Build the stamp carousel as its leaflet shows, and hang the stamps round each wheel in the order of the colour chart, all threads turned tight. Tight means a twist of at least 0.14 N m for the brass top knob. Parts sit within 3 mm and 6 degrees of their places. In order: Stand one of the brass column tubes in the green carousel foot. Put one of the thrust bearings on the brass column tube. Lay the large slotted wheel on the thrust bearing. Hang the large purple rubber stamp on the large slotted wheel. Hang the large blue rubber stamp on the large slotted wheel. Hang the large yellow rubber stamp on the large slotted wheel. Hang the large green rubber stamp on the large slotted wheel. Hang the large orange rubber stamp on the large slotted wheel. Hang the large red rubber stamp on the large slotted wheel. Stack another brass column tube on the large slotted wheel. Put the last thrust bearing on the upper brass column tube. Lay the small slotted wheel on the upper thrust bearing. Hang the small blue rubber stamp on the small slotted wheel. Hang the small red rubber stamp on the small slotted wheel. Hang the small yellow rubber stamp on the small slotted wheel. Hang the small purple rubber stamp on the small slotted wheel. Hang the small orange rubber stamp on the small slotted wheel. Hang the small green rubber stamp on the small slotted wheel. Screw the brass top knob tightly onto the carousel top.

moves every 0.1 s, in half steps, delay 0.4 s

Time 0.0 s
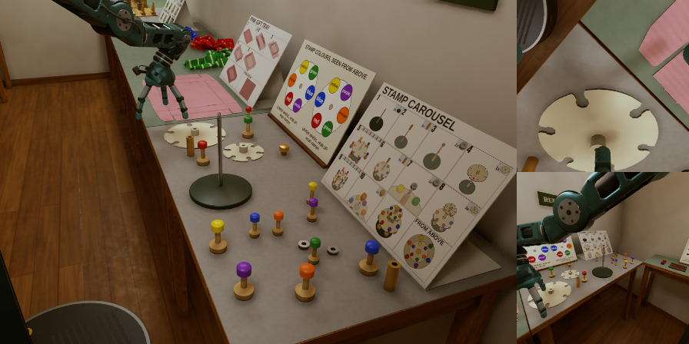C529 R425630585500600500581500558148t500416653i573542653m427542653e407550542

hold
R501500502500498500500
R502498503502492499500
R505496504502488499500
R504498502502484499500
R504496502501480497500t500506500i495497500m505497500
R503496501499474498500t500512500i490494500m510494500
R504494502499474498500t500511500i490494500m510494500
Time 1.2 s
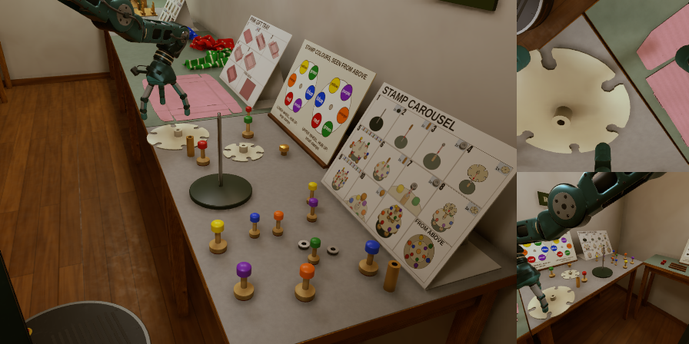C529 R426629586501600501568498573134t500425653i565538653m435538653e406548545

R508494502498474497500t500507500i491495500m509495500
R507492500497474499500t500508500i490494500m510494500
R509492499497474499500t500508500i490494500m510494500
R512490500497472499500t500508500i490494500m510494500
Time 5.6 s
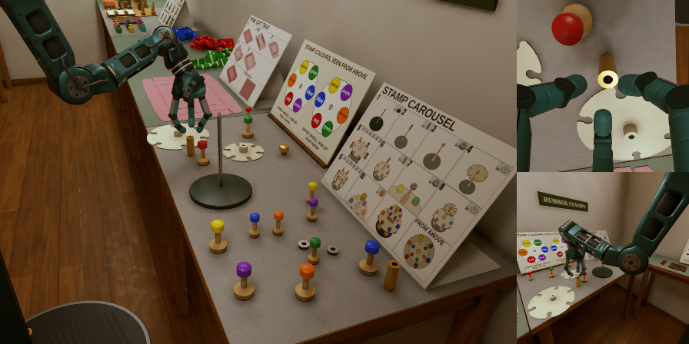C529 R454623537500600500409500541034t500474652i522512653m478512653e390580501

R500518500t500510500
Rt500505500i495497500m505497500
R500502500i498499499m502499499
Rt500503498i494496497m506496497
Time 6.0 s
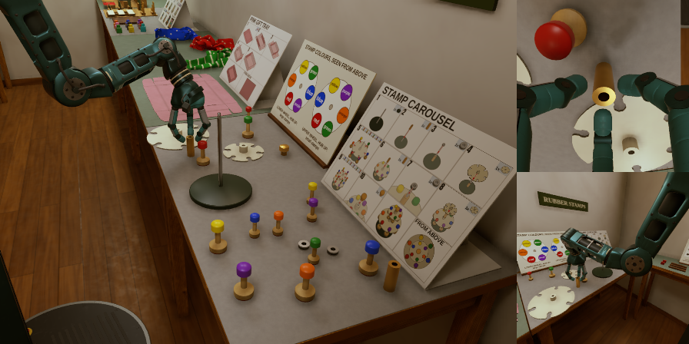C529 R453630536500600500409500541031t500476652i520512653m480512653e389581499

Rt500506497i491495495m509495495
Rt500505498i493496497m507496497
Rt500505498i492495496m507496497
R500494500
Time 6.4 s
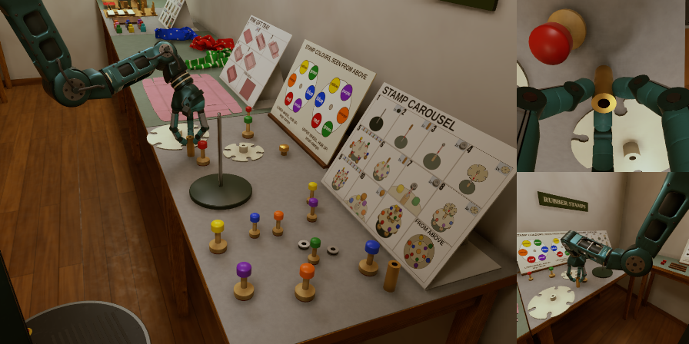C529 R453632536500600500409500541020t500482652i516509653m484509652e388581499

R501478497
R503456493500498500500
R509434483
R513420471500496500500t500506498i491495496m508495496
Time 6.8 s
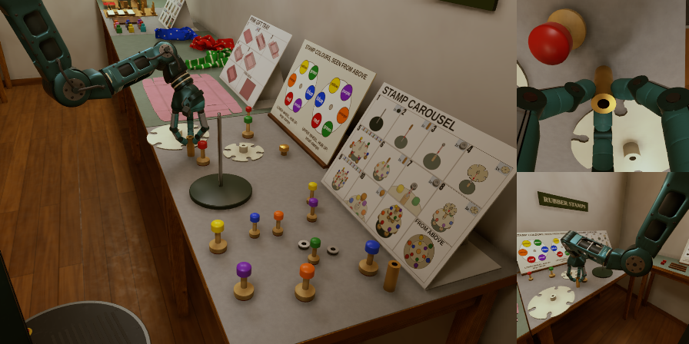C529 R453632536500600500409500541017t500484652i515509652m486508652e388581499

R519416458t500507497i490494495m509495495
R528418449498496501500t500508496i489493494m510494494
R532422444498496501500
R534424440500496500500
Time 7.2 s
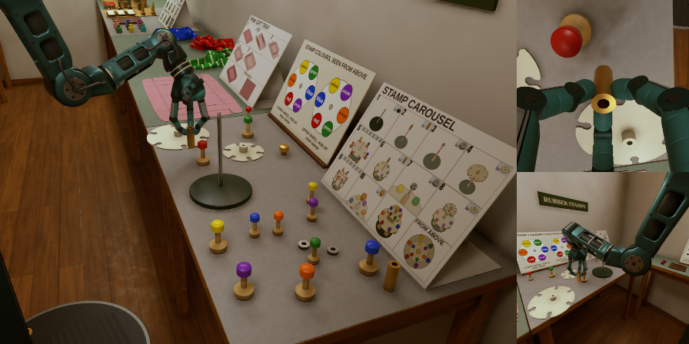C529 R455621533500600500408500540017t500484652i515509652m486508652e389581499

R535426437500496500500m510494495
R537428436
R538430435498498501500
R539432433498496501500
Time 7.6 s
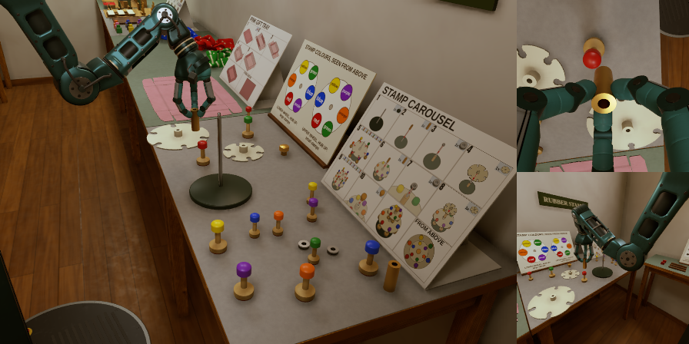C529 R460604522500600500407500537016t500484651i515509652m486508651e394580499

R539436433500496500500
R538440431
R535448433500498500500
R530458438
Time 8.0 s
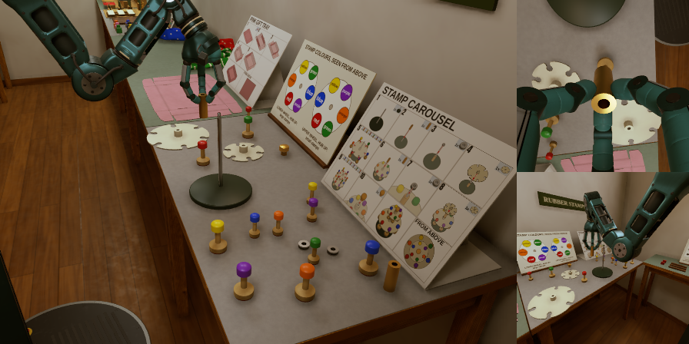C529 R468589508500600500406500535016t500484651i515509652m486508651e405576498

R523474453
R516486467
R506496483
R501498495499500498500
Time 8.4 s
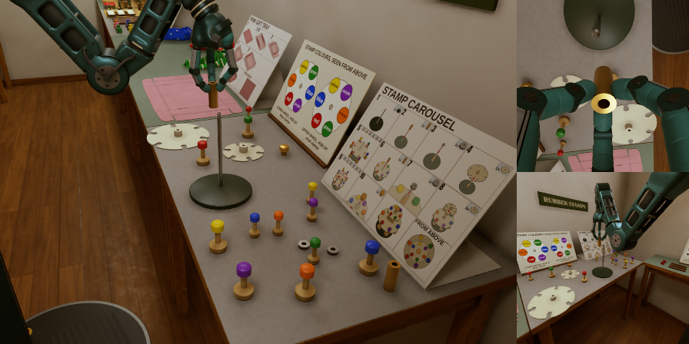C529 R476577494500600501406500533016t500484651i515509652m486508651e417571493

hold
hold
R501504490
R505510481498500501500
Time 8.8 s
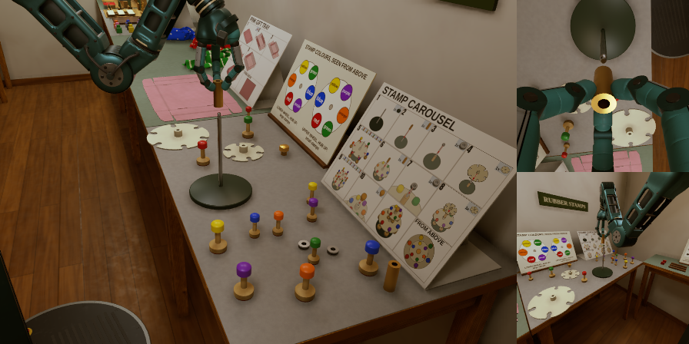C529 R479575488500600500406500533016t500484651i515509652m486508651e421568489

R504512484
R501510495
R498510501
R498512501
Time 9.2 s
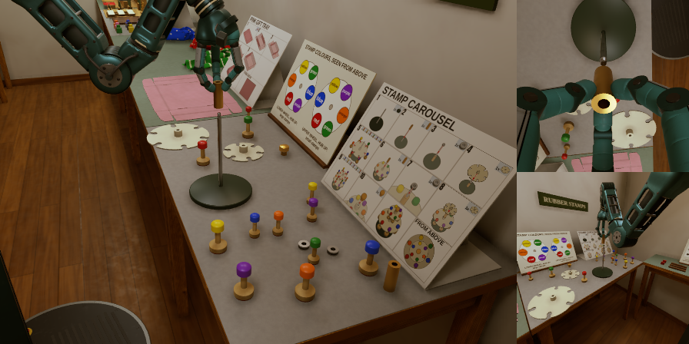C529 R479575486500600500406500533016t500484651i515509652m486508651e421568489

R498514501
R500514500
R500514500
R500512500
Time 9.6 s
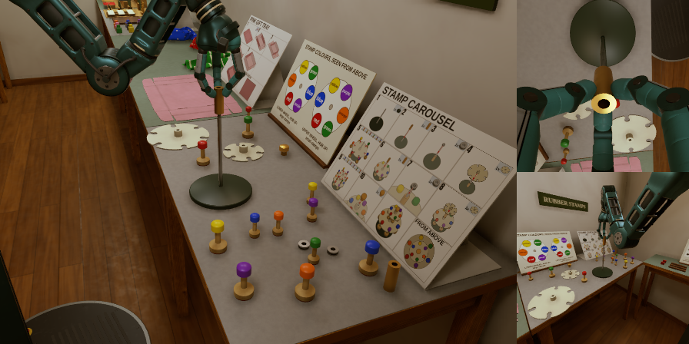C529 R479578485500600499406500533016t500484651i515509652m486508651e419569488

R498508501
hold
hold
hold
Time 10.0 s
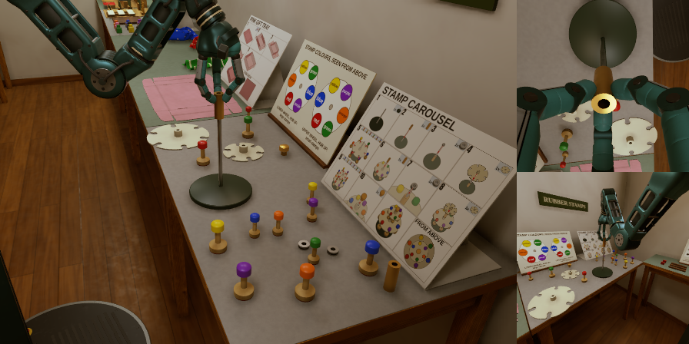C529 R479581485500600499406500533016t500484651i515509652m486508651e417571488

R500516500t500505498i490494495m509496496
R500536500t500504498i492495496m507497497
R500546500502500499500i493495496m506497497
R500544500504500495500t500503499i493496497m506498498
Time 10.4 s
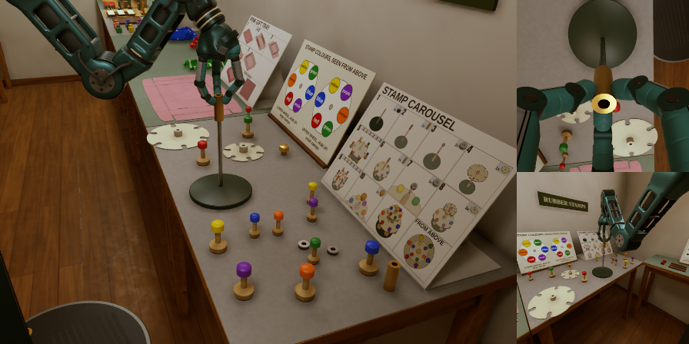C529 R479582485500600499406500533016t500484651i515509652m486508651e417571488

R497538499508500490500i494496497m505498498
R496532498512500486500i494496497m505498498
R498538497518500480500m505498498
R498544497522500475500i495496498m505498498
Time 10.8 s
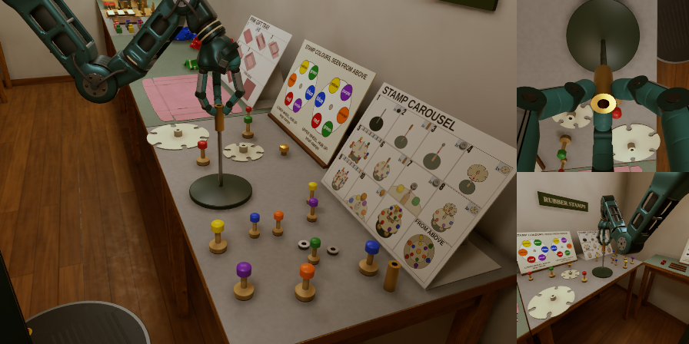C529 R479589485500600500406500533017t500484652i515509652m486508652e413573487

R496550498525500471500t500503499i495497498m505498498
R496550498525500471500m505498498
R497550499523500472500m505498497
R497548499521500473500i496497498m505498497
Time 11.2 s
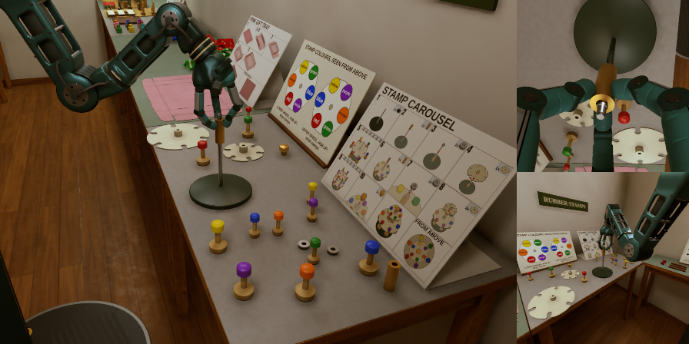C529 R479596485510599508406506533017t500483652i515509652m486508652e403578485

R500544500517500478500t500504498i496497498
R500544500512500486500
R503548501
R504552502
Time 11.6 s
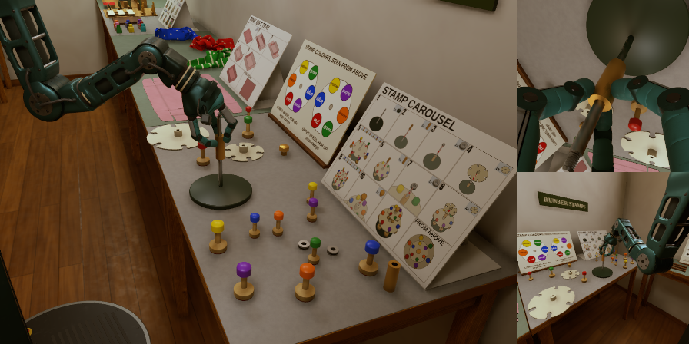C529 R479608485531591527409520536018t500482653i515509651m485509652e386583482

R504554502i496496499m504498499
R504552502i495496499
R504540502i495496498
R504528502t500504498i496497498m503498498
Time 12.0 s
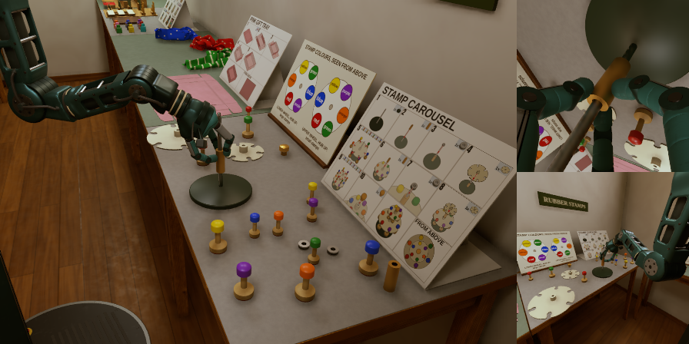C529 R478617484538586534411525537019t500481653i516509651m485508652e377584483

Rt500501499i499499499m501499499
Rt500499500i501500500m499500500
R504506502500500500500t500498500m499501500
R504504502t500498500i502501500m498501500
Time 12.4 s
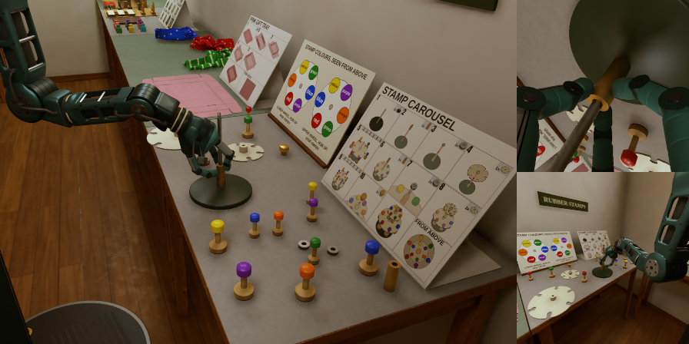C529 R478627484538586534411525537020t500481653i516509652m485509652e376584483

Rt500497500i502501500m498501500
Rt500494500i505503500m495503500
Ri507504501m494503500
hold
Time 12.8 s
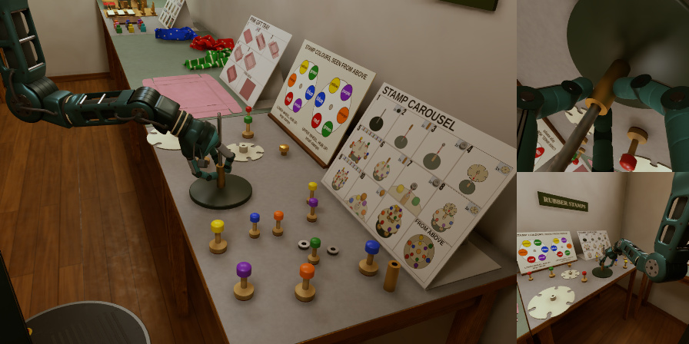C529 R479628485539586534411526538023t500480653i518510652m484509652e376584483

Ri501501501
hold
Ri498499500
hold
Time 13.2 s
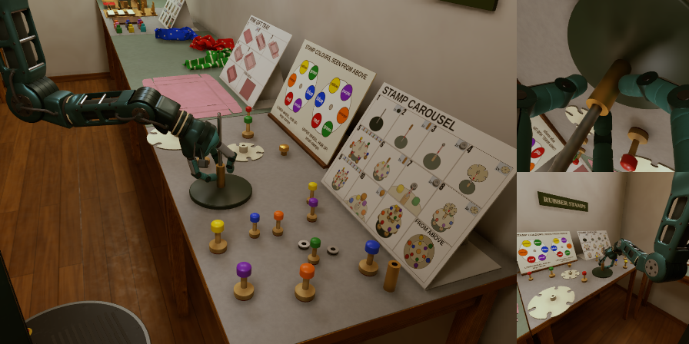C529 R479628485539586534411526538035t500474653i523513652m479512652e376584483

hold
R490478492
R481456483
R475446478
R477448481
R487460489497500507500
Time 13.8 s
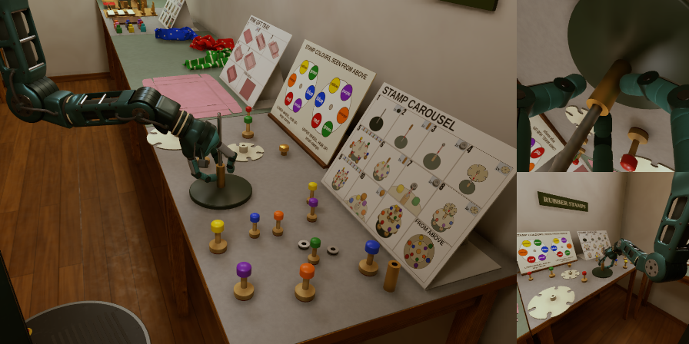C529 R479628485539586534411526537036t500474653i523513653m477513652e376584483

R500474500492502514500t500497500i502501500m497501500
R517478513486504520500
R525476527480506526500i502501500
R526472547478504529500
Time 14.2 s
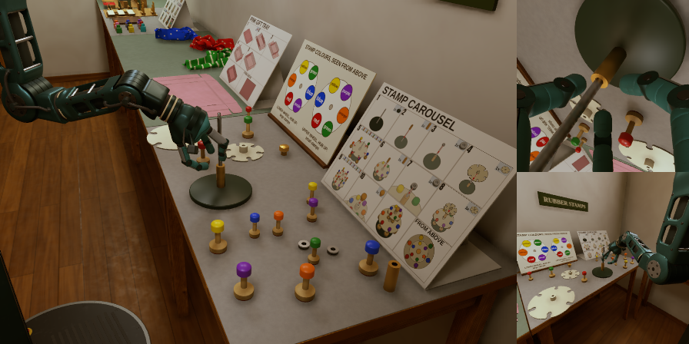C529 R474617481539586533411526538036t500474653i523513653m477513652e373584483

R527472568478502529500
R535472586479496527500
R546476593478488522500
R560480592481478516500
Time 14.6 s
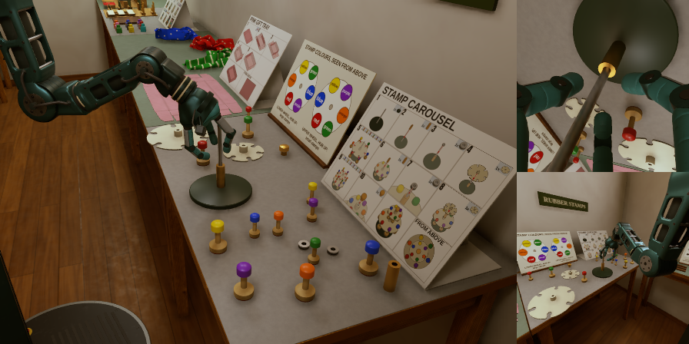C529 R477612484525594522409516538041t500471653i525514653m475514652e383584483

R571482588486472511500
R577482582491470508500
R579482578495468503500
R579484578498466501500
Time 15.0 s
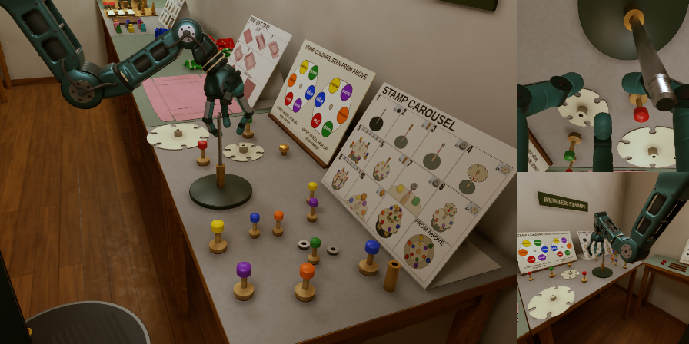C529 R485606502507600507405504532042t500471653i525514653m475515652e403578490

R581486577498466501500
R578486572500468500500
R567488562502472499500
R553492545501480497500
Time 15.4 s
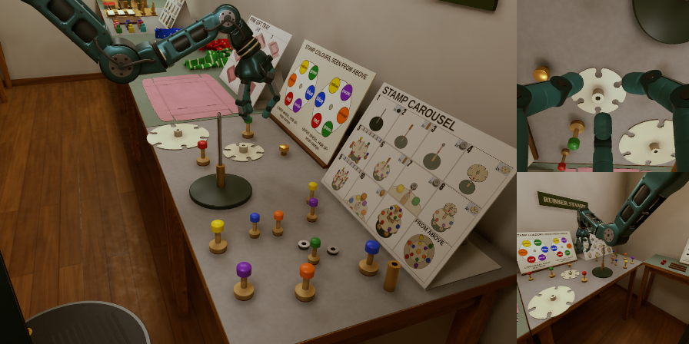C529 R501603519500600501400500509042t500471653i525514653m475515652e422566500

R536496530502486496500
R518498515
R507498503502498499500
hold
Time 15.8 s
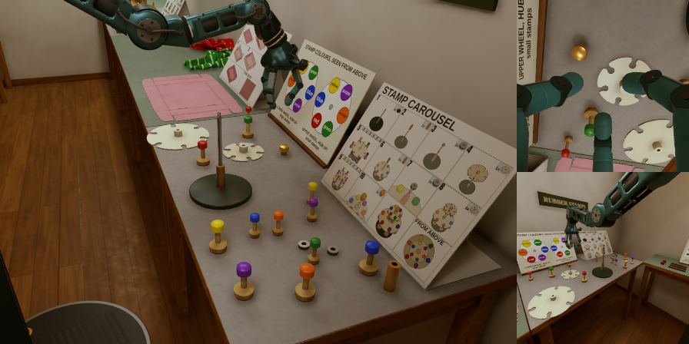C529 R516600534499600499401499487042t500471653i525514653m475515652e437549508

hold
B500500499
B500500493
B500500481
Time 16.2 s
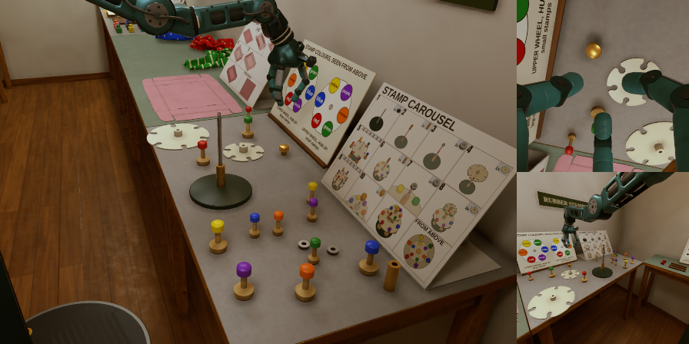C529 R520600536499600500402499482042t500471653i525514653m475515652e441541510

R501500497 B500500466
B500500453
R501500495 B500500443
B500500435
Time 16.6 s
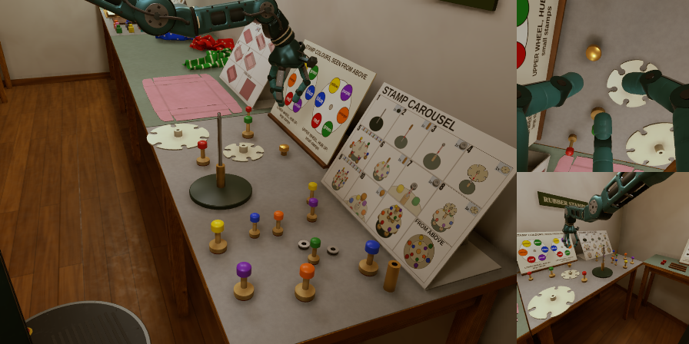C529 R521600535500600500401500484042t500471653i525514653m475515652e441541510

R501500497 B500500428
B500500424
B500500424
B500500425
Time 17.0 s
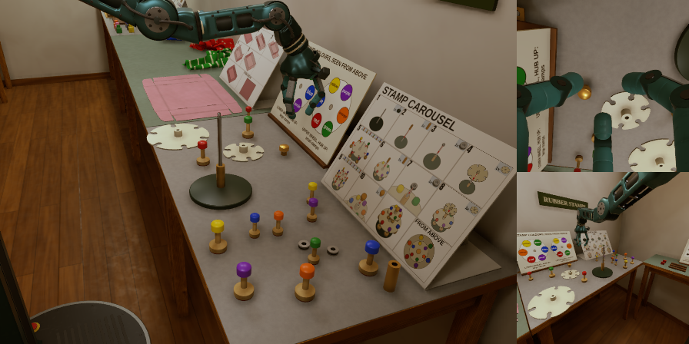C529 R527600514500600500400500496042t500471653i525514653m475515652e445541498

B500500430
B500500437
B500500446
R499500503 B500500457
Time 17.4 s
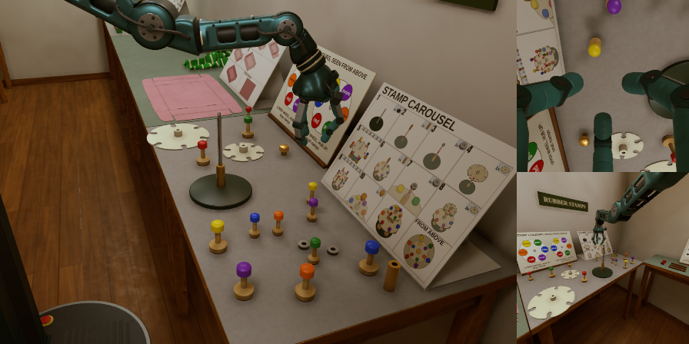C529 R532600470500600500402500520042t500471653i525514653m475515652e449541478

B500500470
R500500504 B500500484
R501500506
hold
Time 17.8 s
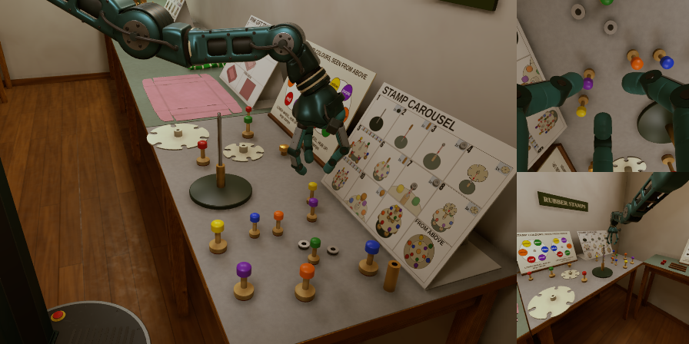C529 R529600438500600500407500538042t500471653i525514653m475515652e448541460

hold
hold
hold
hold
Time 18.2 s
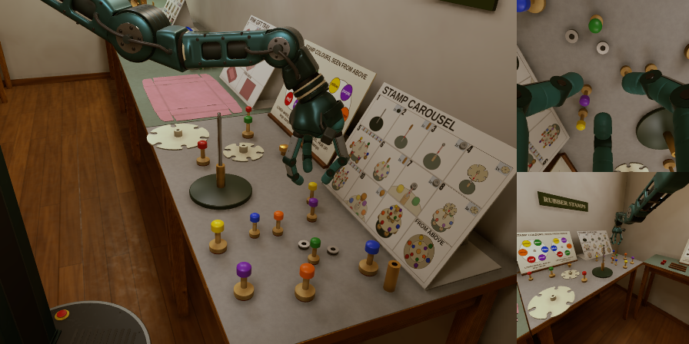C529 R527600431500600500409500542042t500471653i525514653m475515652e447541454

R500504500
R500512500e500512500
R500526500e500528500
R500540500e500540500
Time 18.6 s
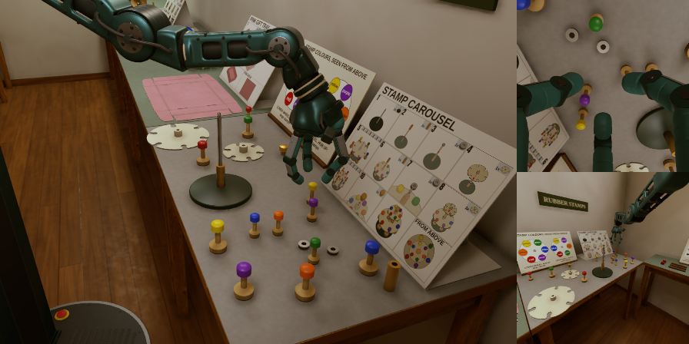C529 R527600432500600500409500542042t500471653i525514653m475515652e447541455

R500550500e500542500
R500552500e500540500
R500542500e500540500
R500538500e500540500
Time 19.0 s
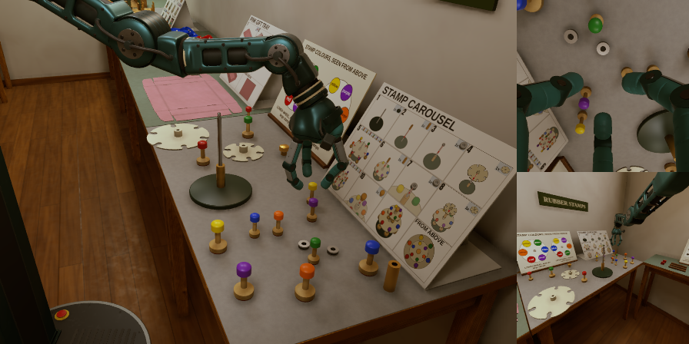C529 R527604432500600500409500541042t500471653i525514653m475515652e447544455

R500538500e500540500
R500540500e500540500
R500540500e500542500
R500542500e500542500
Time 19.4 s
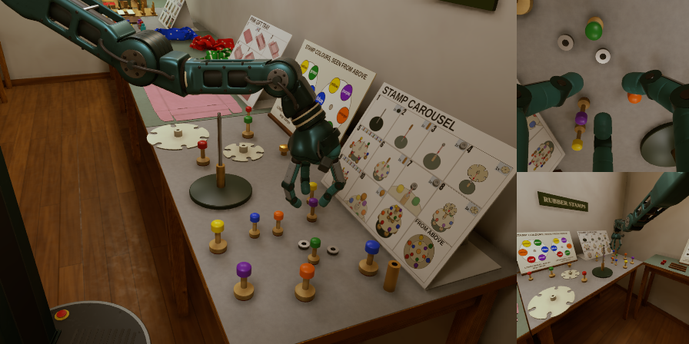C529 R527614432500600500409500542042t500471653i525514653m475515652e447552455

R500540500e500540500
R500538500e500540500
R500538500e500540500
R500534500e500540500
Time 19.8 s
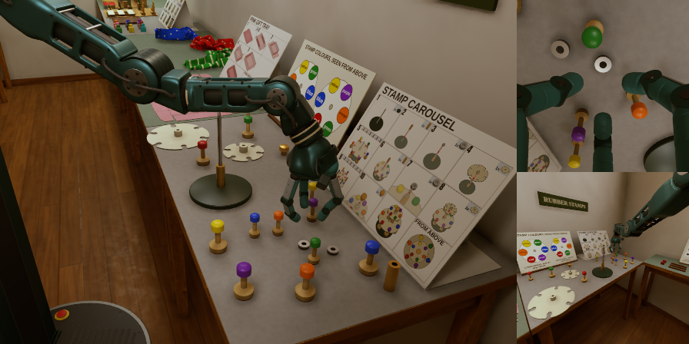C529 R527623432500600500409500542042t500471653i525514653m475515652e447561455

R500524500e500538500
Re500522500
R500502500
hold
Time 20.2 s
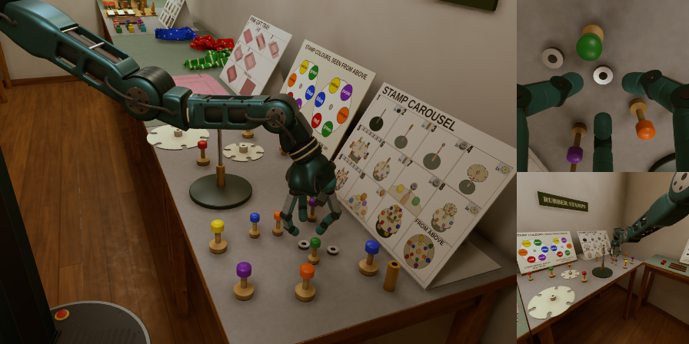C529 R527631432500600500409500542042t500471653i525514653m475515652e447570455

hold
hold
R491514496
R484528493
